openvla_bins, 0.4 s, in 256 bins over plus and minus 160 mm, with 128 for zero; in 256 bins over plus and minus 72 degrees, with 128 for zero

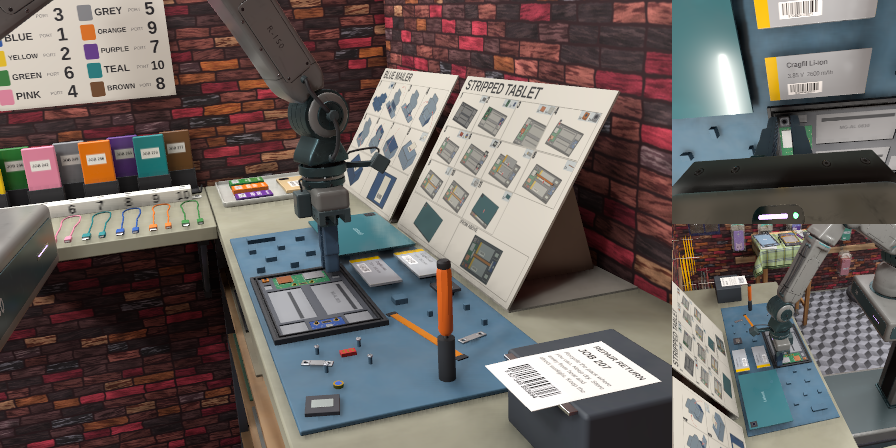R -9 57 1009, 7 96 28, 25 25 -94, 16. Base. Camera 359, -8 -96 -28

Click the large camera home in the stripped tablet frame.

127 126 125 128 128 128 1 128 128 128
